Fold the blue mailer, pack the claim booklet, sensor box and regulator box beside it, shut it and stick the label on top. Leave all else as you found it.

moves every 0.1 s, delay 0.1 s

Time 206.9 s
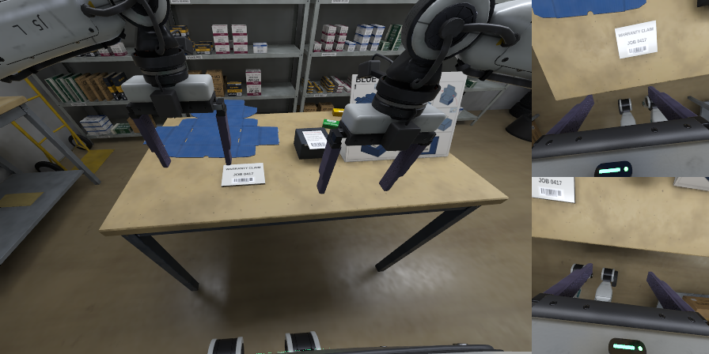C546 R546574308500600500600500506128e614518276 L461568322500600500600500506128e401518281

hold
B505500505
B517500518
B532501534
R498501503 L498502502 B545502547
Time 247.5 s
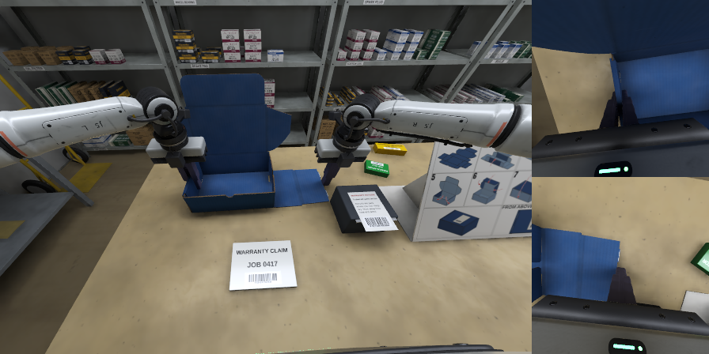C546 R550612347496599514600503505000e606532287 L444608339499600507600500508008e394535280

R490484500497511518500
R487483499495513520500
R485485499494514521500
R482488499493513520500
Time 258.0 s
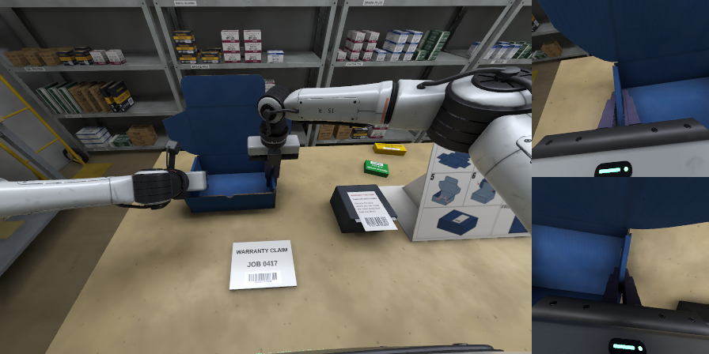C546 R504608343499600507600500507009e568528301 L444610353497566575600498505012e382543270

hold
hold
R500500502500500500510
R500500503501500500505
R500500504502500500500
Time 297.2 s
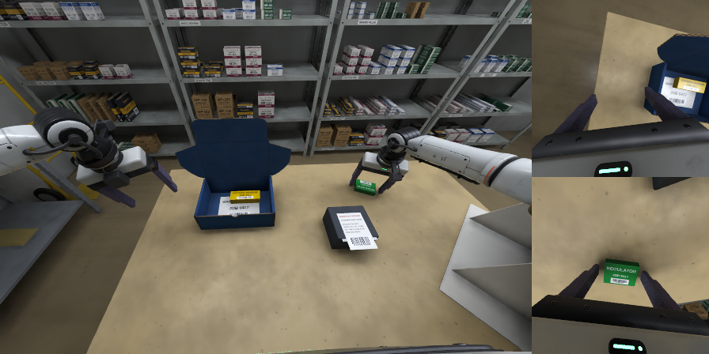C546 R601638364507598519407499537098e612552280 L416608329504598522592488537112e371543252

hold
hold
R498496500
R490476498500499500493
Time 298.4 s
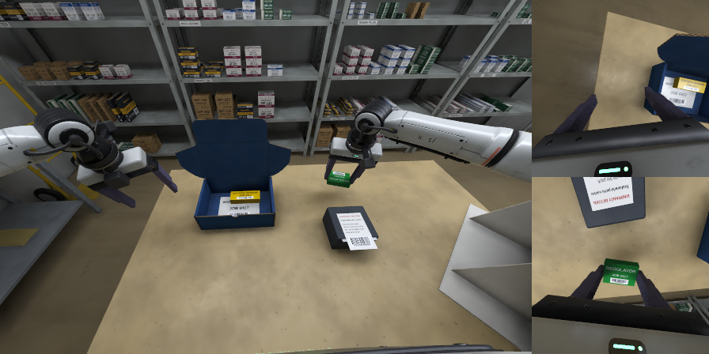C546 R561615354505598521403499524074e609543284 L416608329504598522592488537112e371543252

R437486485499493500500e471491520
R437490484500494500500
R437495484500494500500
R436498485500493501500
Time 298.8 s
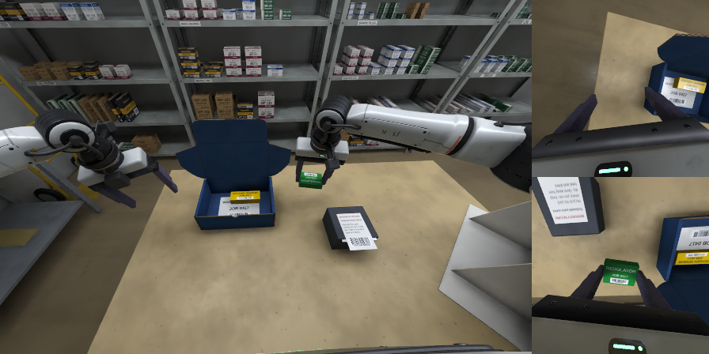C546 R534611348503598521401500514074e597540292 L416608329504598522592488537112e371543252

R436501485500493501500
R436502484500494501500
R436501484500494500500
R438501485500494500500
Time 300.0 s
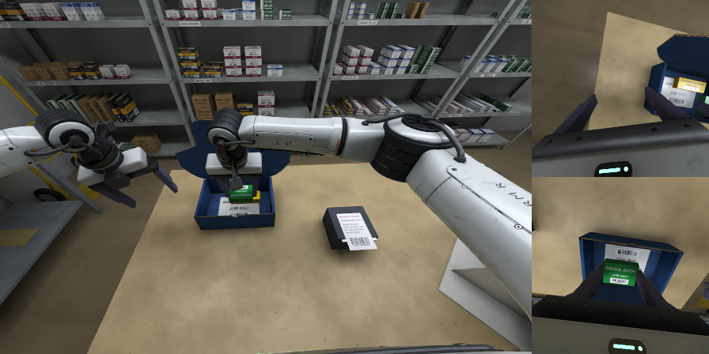C546 R480612335498598521400499495074e554542301 L416608329504598522592488537112e371543252

R500539500
R500546501
R500541501
R500533499
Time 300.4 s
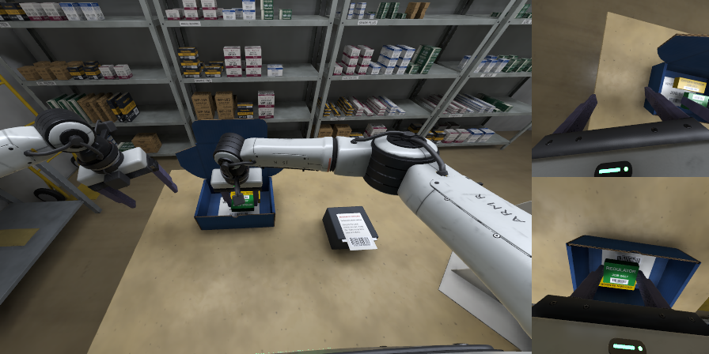C546 R480627335499598521400500496074e553549300 L416608329504598522592488537112e371543252

R501523500
R500512500
hold
hold
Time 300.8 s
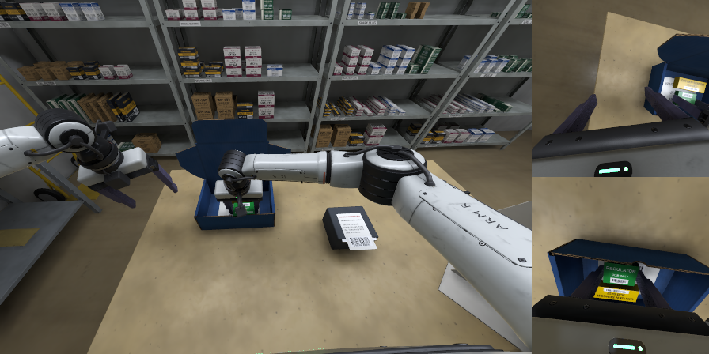C546 R480636335498598521400499495074e552555299 L416608329504598522592488537112e371543252

R501500500500500500512 L500500500500500500460
L500500500500500500460
L500500500500500500460
R500500500 L500500500500500500460
L500500500500500500460
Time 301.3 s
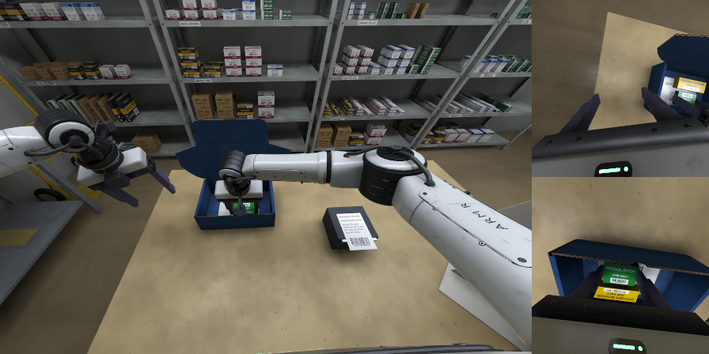C546 R481636335498598521400499495078e552555299 L416608329504598522592488537087e371543252

L500500500500500500460
L500500500500500500460
L500500500500500500471
hold
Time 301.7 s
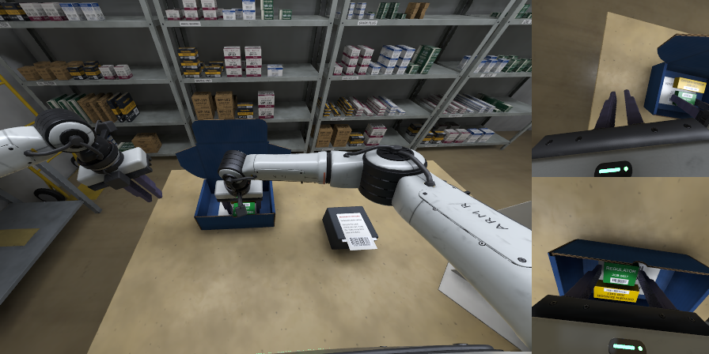C546 R481636335498598521400499495086e552555299 L416608329504598522592488537008e371543252

hold
R500496500 L501497500500501500500
R500473500 L505481500500503500500
R501449500500499500500 L509463501500505499500
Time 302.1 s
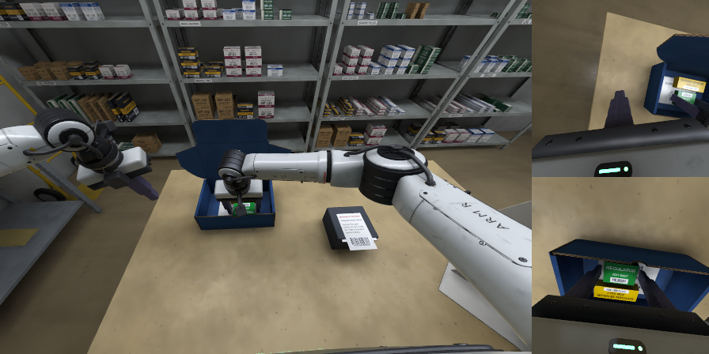C546 R481634335499598521400500495086e552554299 L416607329504598521592488536000e371543252

R505441500500493498500 L511455501500506499500
R510448500500486496500 L511455501500506499500
R517467501500477495500 L511456501500506499500
R522485501501469494500 L511456501499506499500
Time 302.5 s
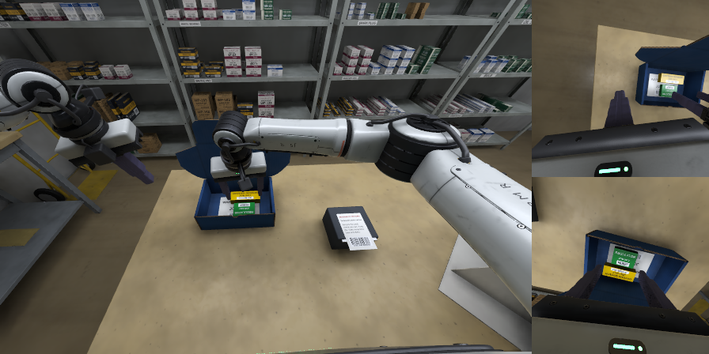C546 R484611335498598522402503480086e556543301 L421588330508597522595486528000e372539255

R524496501501466493500e525489500 L514457503499506500500
R524499500501465492500 L518459506500506499500
R524499500501465492500 L525466510500506499500
R524500500501466493500 L532472514500506499500
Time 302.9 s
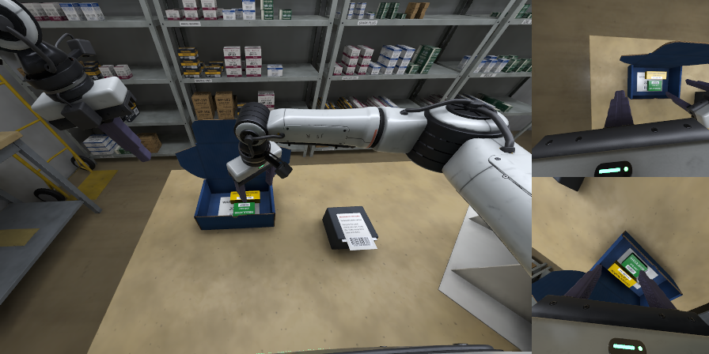C546 R494609335498597522425513435086e567537301 L427569331511597520597485519000e376532261

R524500501501466493500 L537478518500507499500
R524500501501466493500 L538482520500506499500e528485526
R524499500501466492500 L538484520501506499500
R524500500501465492500 L537484521501506499500
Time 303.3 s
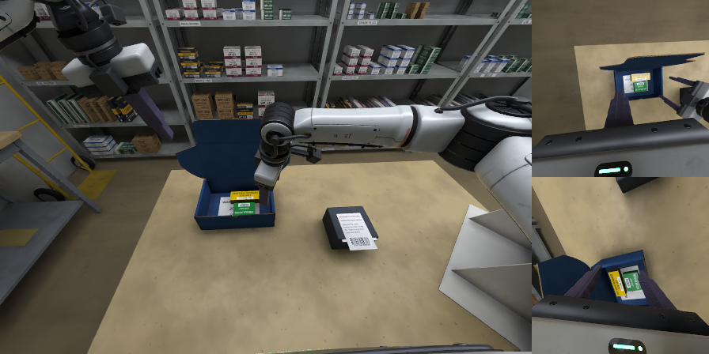C546 R504608335496597523469521407086e578536299 L443560339514597519598484510000e387526273

R524500500501465493500 L534487526501505499500
R524499500501466493500 L528491532501504500500
R524499500501466492500 L515497539
R524500500501466492500 L504503541501501500500
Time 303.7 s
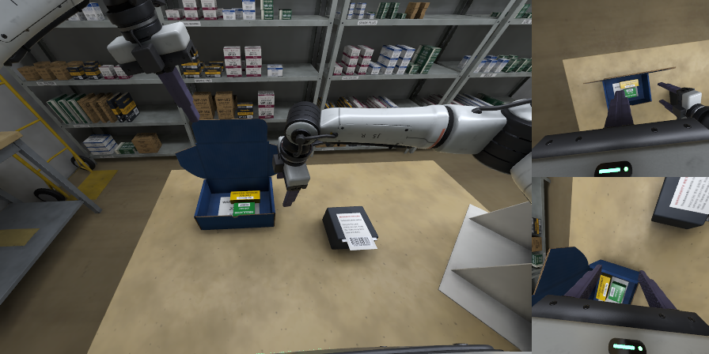C546 R515608335495597523522523405086e588534296 L457555351516597518599483502000e403521283

R524500500501465493500 L499504527
R524500500501465493500
R524499500501466492500
R524499500501466492500 L498500500
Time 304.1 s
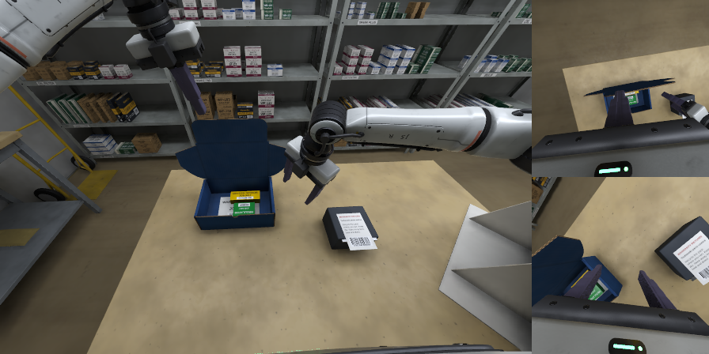C546 R525608335494597522568520430086e597534292 L457556360516597518599483502000e413520288

R524500500501465492500
R523500500501468493500 L500502501
R514499500500480496500e508495494 L500508500
L500515500
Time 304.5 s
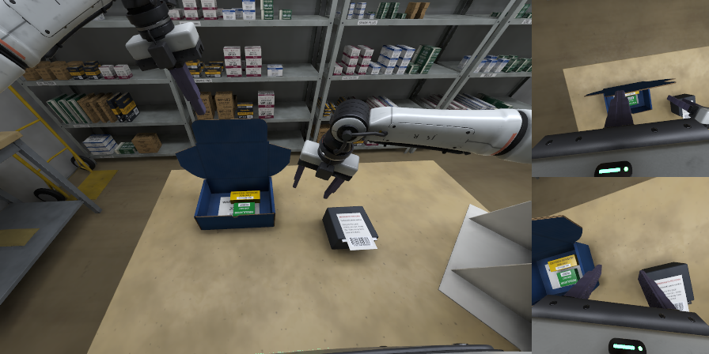C546 R535608335494598521595512470086e605533287 L457557361516597519599483502000e412520287

L500515498
R500501500 L500511495
L500507489
L500508483
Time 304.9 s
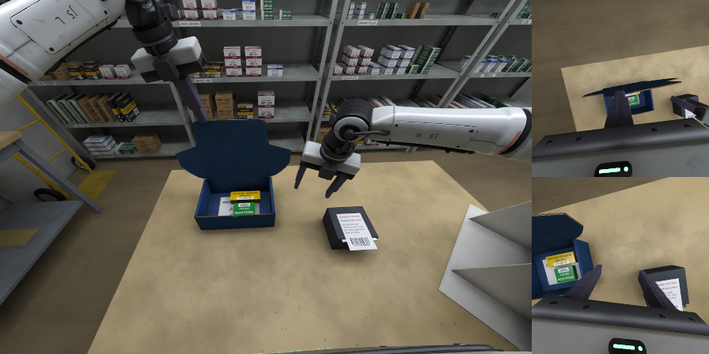C546 R536608335494598520595512472086e605532287 L457562359516597519599483502000e409523287

L501511477
L501514472
L501520467
L501527464
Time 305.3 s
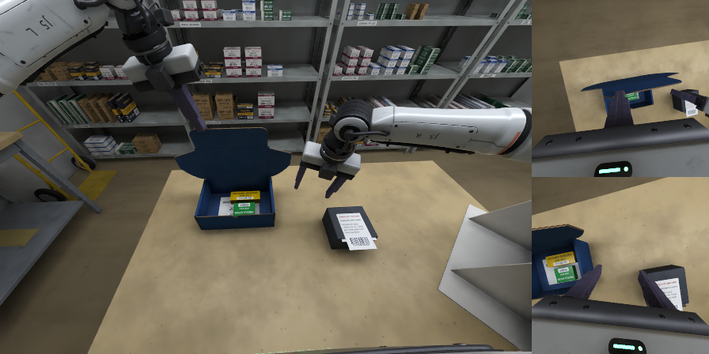C546 R536608335494598520595512472086e605532287 L458563349516596521599483502000e401525284

L501536470
L501541481
L500538490
L500534495
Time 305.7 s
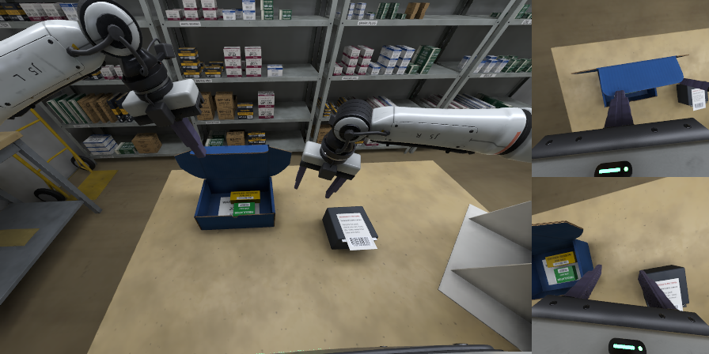C546 R536608335494598520595512472086e606532287 L458574338516597520599483502000e392532278

L500531501
L499528506
L499523508
L499518509
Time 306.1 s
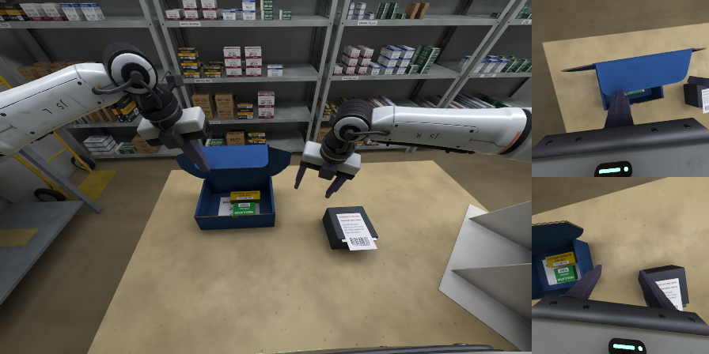C546 R536608335494598520595512472086e606532287 L458588338517597519598483502000e391538277

L499511506
hold
hold
hold
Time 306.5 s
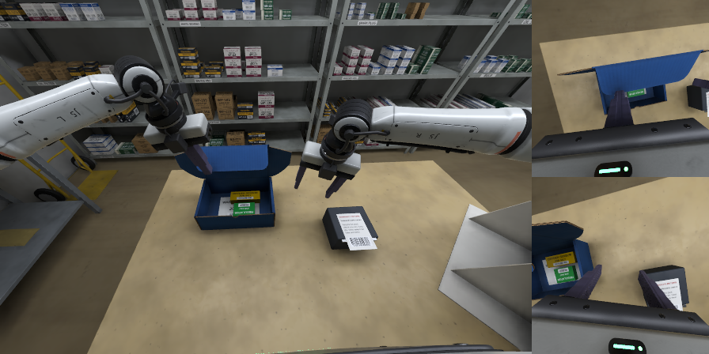C546 R536608335494598520595512472086e605532287 L458591340517597519599483502000e392540278

R499493510502496501460 L496499480501500499500
R497486520504493503460 L489497463503501497500
R496482523504492504460 L471496471504501496500
R497482523504491504500 L456496489503501496500
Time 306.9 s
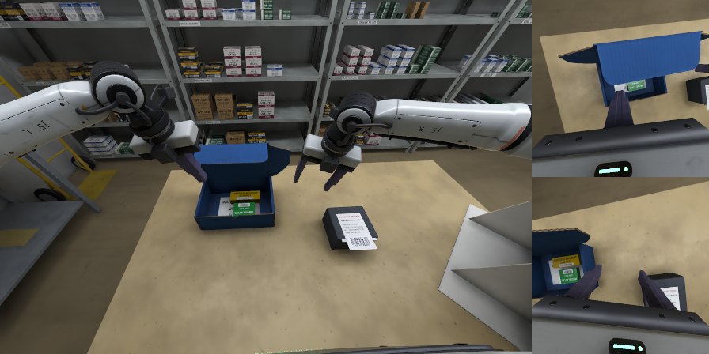C546 R535604341490597523597515479086e606532286 L454591330519596522598480500000e385540272

R497483524504491504460 L449496500503501497500
R497484523505492505460 L448497504503501497500
R497484522505492505460 L449497508503501497500
R497484522505491504460 L452497515503501497500
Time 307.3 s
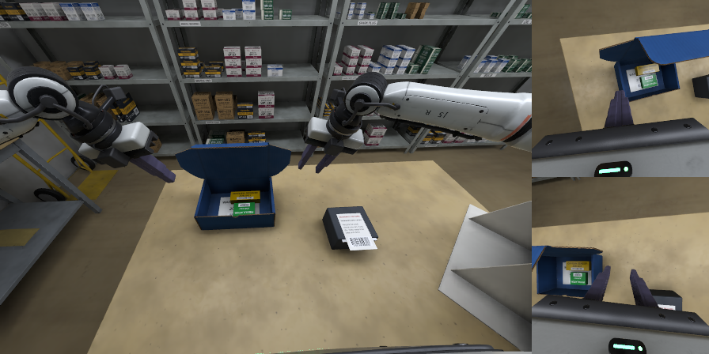C546 R534597350480594527597523493046e606531286 L433589330524593526597475498000e372541256

R495485522504491504460 L463499529504501497500e498497497
R493487521504492504470 L476500542504500497500
R490491518504493504500 L489501549504500497500
R488495514504493504500 L499503549504501498500
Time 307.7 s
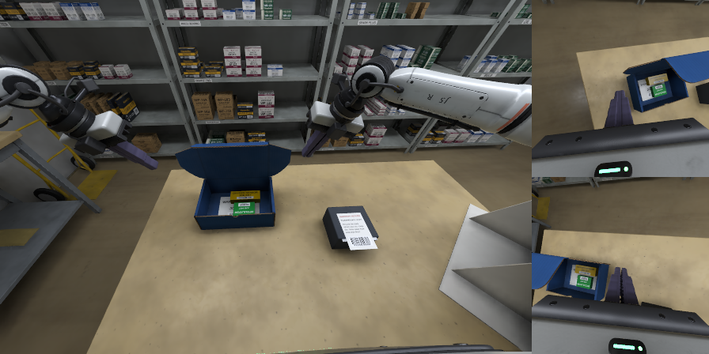C546 R531590360471591529596529507003e605531287 L418588344530590531595470495000e371541253

R487499509503494503500 L509504537504501498500
R489501505502496502500 L516504522
R494500502 L512502509
R498500500 L505501503
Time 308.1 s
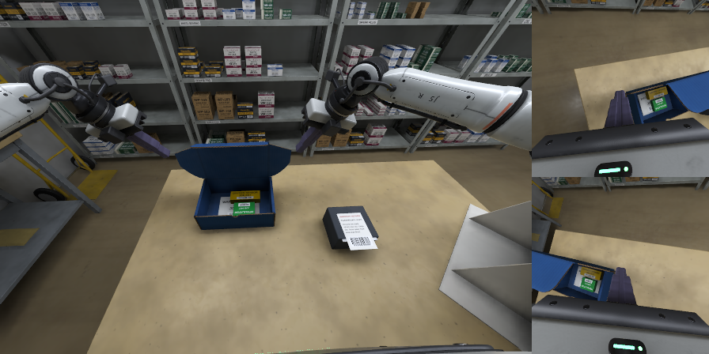C546 R526589363465589530594532515000e602533289 L422590358533588533594468493000e378542264

hold
hold
hold
hold
R495500500 L505500501
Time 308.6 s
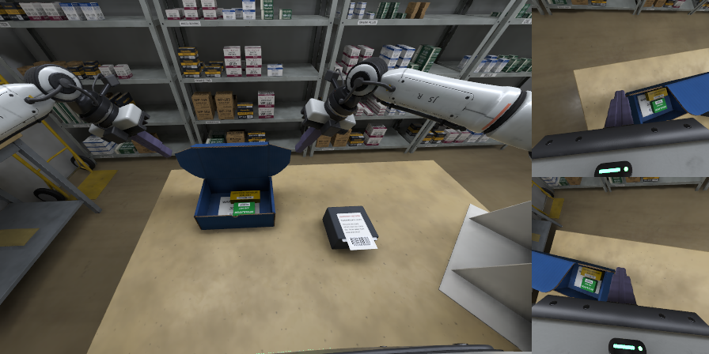C546 R526589363465589530594532515000e602533289 L423590358532588534594468493000e378543265

R490501500 L509501501
R490501499 L509501501
R494501498 L506500499
R497500495 L505500495
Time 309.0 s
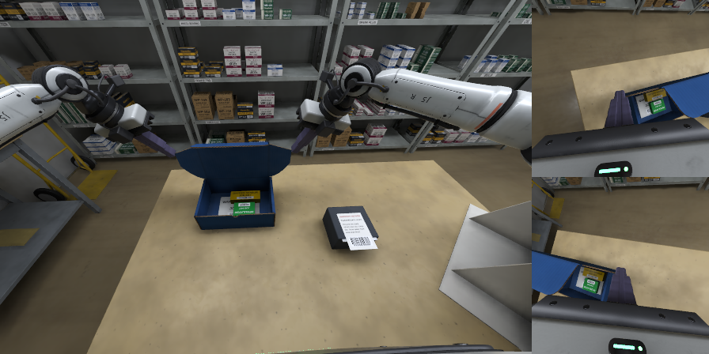C546 R523590363465589530594532515000e600533290 L425590358532588534595468493000e379543265

R496500490e503496498 L506500491
R495500486 L507499487
R493499483 L509499484
R491499481 L511499482
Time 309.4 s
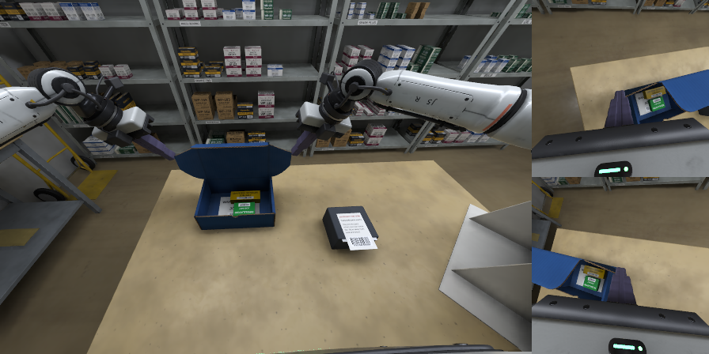C546 R523590359466589531594531515000e602532289 L426590354531589534595469494000e377543263

R488499479 L515499481
R483499478 L519499481
R480500478 L523500480
R474500480 L528500483
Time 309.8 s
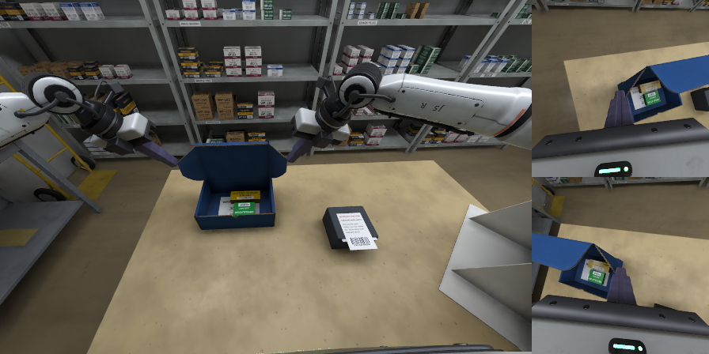C546 R519589351466589531594531515000e604531288 L431590347531589534595469493000e374543259

R468500484 L533500487
R463501492 L537501495
R467501498 L533501501
R495500500 L505501500
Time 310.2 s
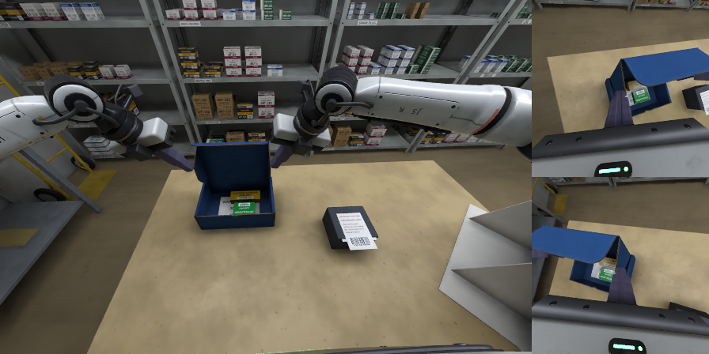C546 R504590345465589530594531515000e597530292 L446590342532588534595468493000e376543261

R525500501e520498489 L475500498
R539500507 L461499503
R537501514 L462501511
R525507521 L473507519
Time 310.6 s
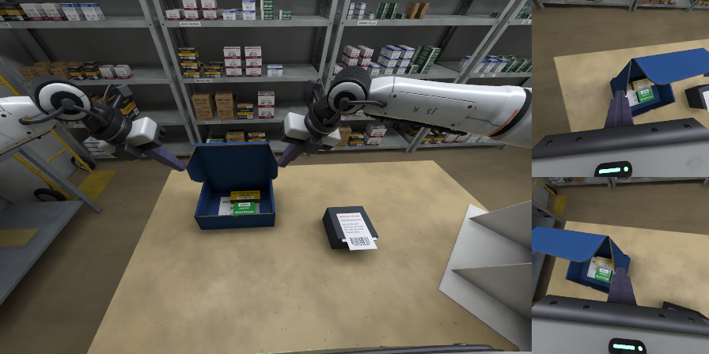C546 R514590347465588531594532515000e601530290 L436590343532588534594468493000e374543259

R510513525 L487513524
R494517526 L503517527
R485517524 L512517526
R488510515 L511510516
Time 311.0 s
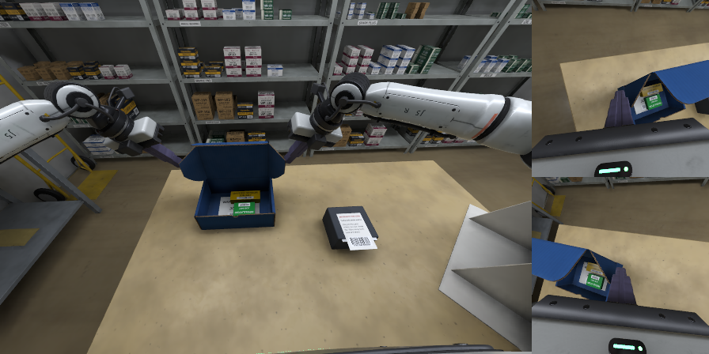C546 R517594356465589530593532515000e601534290 L432595352533588533594468493000e377545262

R496503505 L504503505e503498504
hold
hold
R489502502 L511502502
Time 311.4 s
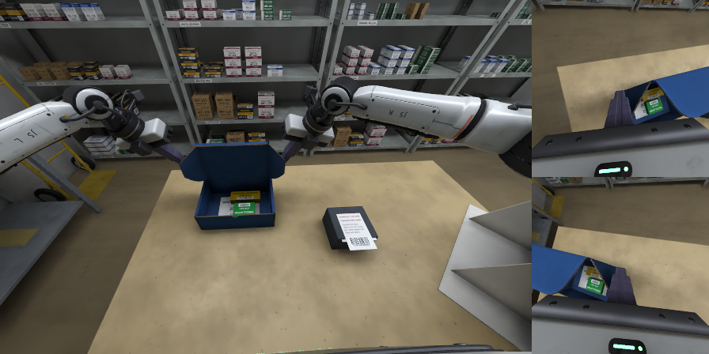C546 R514597360465589530594532515000e596535293 L435598356532588534594468493000e380546266

R479502503 L521502503
R478501501 L522501503
R483500500 L517500502
R486500500 L514500501
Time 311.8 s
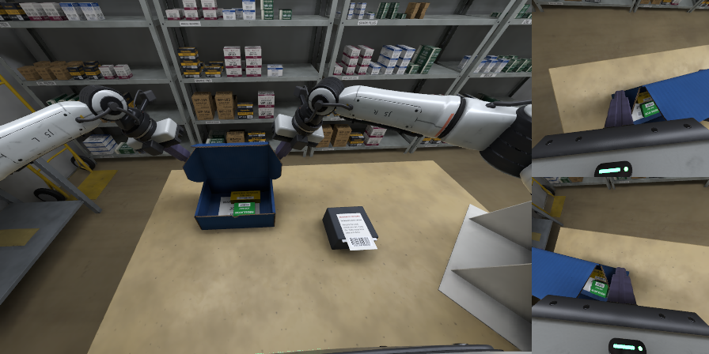C546 R507598360465589530594532515000e591535295 L442598357532588534595468493000e383546269

R488500499 L512500501
R492501496 L509501497500500499500
R493502491 L508502492
R493503486 L508503488
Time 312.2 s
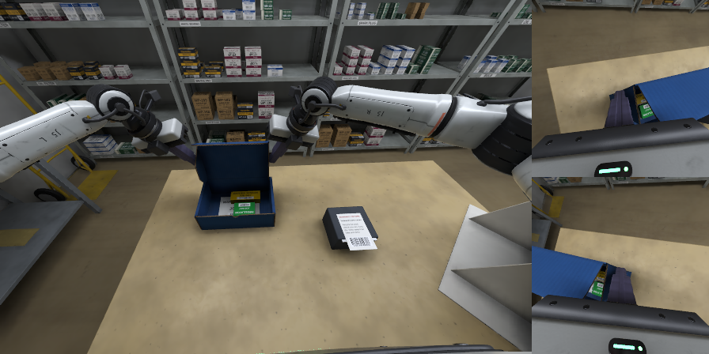C546 R505598360466589531594531514000e589535296 L444598356531589535595469494000e384546270

R493505483 L509504485
R494507481 L509507482
R494510478 L509510480
R494513477 L509513478
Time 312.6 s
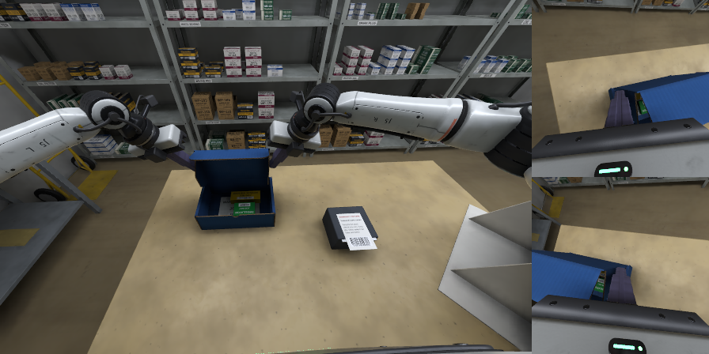C546 R505599354467589532594530514000e592535295 L444599351531588536595469495000e380547267

R494516477 L509516478
R494519478 L509520479
R494522480 L509523481
R493524483 L508526484
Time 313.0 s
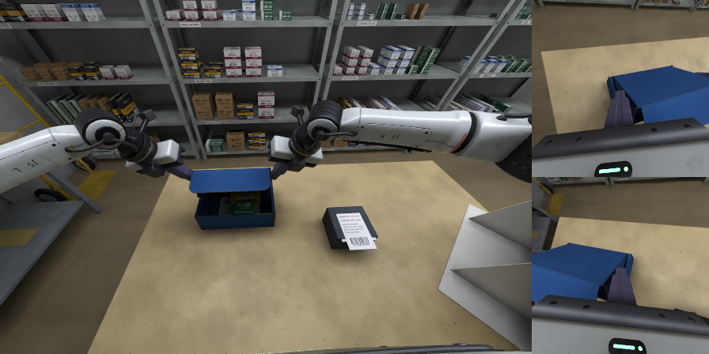C546 R505604346467589532594530514000e596536294 L445605342531588536595469494000e376548262

R495524486e502507499 L506525486
R503515491 L498516491
R511503497 L490504496
R511499499 L490500498
